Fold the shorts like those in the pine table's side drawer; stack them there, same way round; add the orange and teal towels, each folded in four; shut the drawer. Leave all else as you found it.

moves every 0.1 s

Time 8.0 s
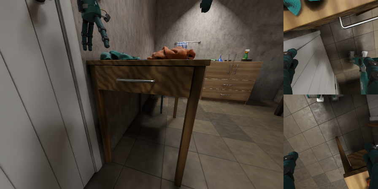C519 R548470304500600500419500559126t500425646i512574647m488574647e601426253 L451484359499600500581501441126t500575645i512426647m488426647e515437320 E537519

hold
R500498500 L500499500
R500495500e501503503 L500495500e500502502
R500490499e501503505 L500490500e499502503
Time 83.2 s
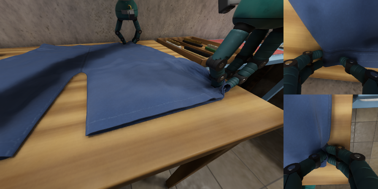C541 R541525292500600500596500529000t500484644i512499645m488499645e615477284 L484526383499597524405506471031t500525645i512477646m488478647e443469308 E500540

L501504500501501498500t500496500i500504500m500505500
L502504500501501498500t500495500i500504500m500505500
L502504501500500498500t500501500i500504500m500505500
L502504501500500498500t500501500i500504500m500505500
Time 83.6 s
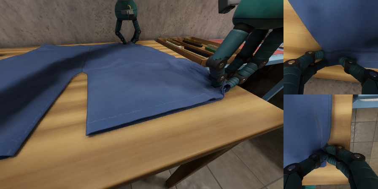C541 R541526293500600500596500529000t500484644i512499645m488499645e615477284 L484526383501597524405508471025t500525645i512482646m488484647e441470308 E500540

Li500504500m500505500
L501503500500500498500i500504500m500505500
L501504500500500497500t500501500i500504500m500505500
Li500505500m500506500
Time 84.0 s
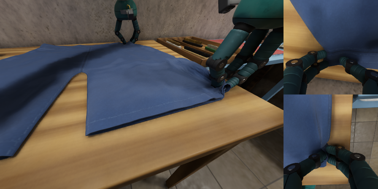C541 R541525292500600500596500529000t500484644i512499645m488499645e615477284 L484525383503597525405510471021t500526645i512486647m488490647e440470308 E500540

L501504500501500498500i500505500m500506500
Lt500501501i500505500m500506500
Li500506500m500506500
Li500506500m500506500
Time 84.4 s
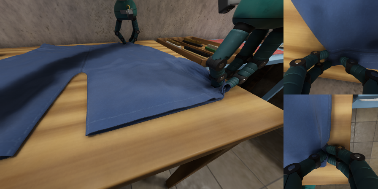C541 R541525292500600500596500529000t500484644i512499645m488499645e615477284 L484525383504597526405511471016t500526645i512490647m488496647e439471308 E500540

Li500506499
Lt500501500i500507499m500503499
Li500507499
hold
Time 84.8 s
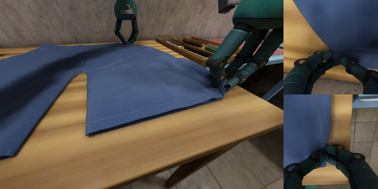C541 R541525292500600500596500529000t500484644i512499645m488499645e615477284 L484525383504597526405511471012t500527645i512496647m488500647e439470308 E500540

Lt500490498i500507496m500508496
L500505500t500480494i500513492m500515492
Lt500472489i500518489m500520488
Lm500517490
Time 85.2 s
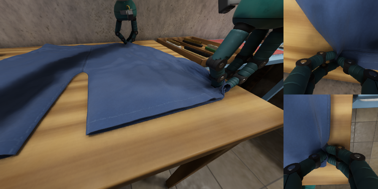C541 R541525292500600500596500529000t500484644i512499645m488499645e615477284 L484526383504597526405511471000t500520644i512502644m488506644e439471308 E500540

Lt500477490i500515492
R501501500 L501503501
R500495500 L501501501
R498488499 L500498500
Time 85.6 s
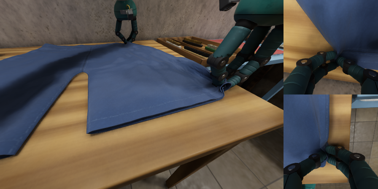C541 R541524292500600500596500529000t500484644i512498644m488499645e615477285 L484525383504597525405511471000t500520644i512502644m488506644e439471308 E500540

R496480499 L499495500
R494475499m500482490 L498491499
R493473498e495478510 L498489499
R492474498501500501500e495473509 L498490499
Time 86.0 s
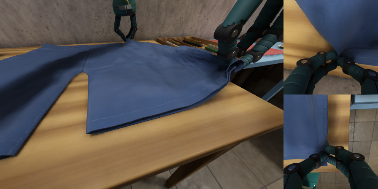C541 R538513292500600501596500529000t500485644i512498644m488499645e612471288 L483522383504597526405512471000t500519644i512502644m488506644e437469308 E500540

R491475498501500502500e496478507 L498490499
R491475497501500503500e495483506 L497491499
R490475497501500503500t500523489e496477505 L497489499501501501500
R490476496501500503500e495475504 L497491498502501502500t500478490
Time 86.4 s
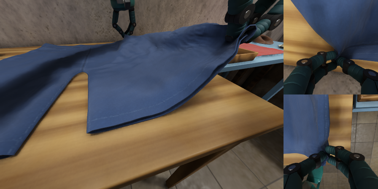C541 R534502290496600503596503529000t500485644i512498644m488499645e610461291 L482517382503596526405511472000t500519644i512503644m488506644e435468308 E500540

R490475497501500503500e494474503 L497490499503500502500
R489476497501500503500e495464500 L496492499503500501500
R487477496502500503500e497449495 L496491499503500501500
R486477495502500503500e496445491 L495490498503500502500e496497500
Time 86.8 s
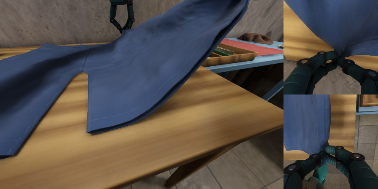C541 R529493289493600505596506529000t500485644i512498644m488499645e608445291 L481514382502595530404510472000t500519644i512503644m488506644e432466307 E500540

R485478495502500503500e493449490 L496491498503501502500e492496499
R484480495501500503500e490454489 L496493498502501501500
R483480495501500503500e488459489 L494493498502500500500
R482479495502500503500e488463489 L495490498503500500500
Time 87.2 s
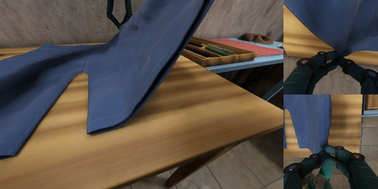C541 R522483287488599508595509529000t500485644i512498644m488499645e604425286 L478510381500594534404510473000t500519644i512503644m488506644e428464307 E500540

R482481494502499503500e487466489 L494493497503500500500
R481482494501499503500e485468489 L494492497503500499500
R479483494501500502500e482468489 L494492498503500498500
R478485493e479471491 L494493498502501499500
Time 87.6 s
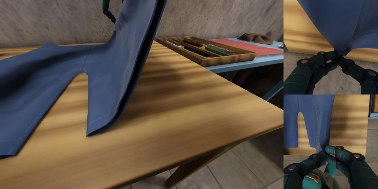C541 R513476284485598510595511529000t500485644i512498644m488499645e597410282 L476506380502592538404513474000t500519644i512503644m488506644e423464306 E500540

R478484493501500501500e480473490 L493492498502501499500
R480485493501500502500e482477491 L494492498503500499500
R485489494e487484493 L495496498502500499500
R490493497e491490496 L497497499
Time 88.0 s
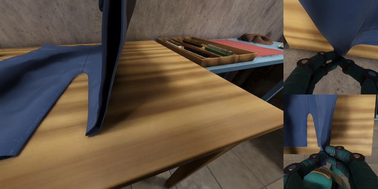C541 R505471281484598511595513529000t500485644i512498644m488499645e589401278 L474504379503591541404515475000t500519644i512503644m488506644e419463305 E500540

R496497499t500523488 L499500499500500500500t500478490
hold
hold
hold
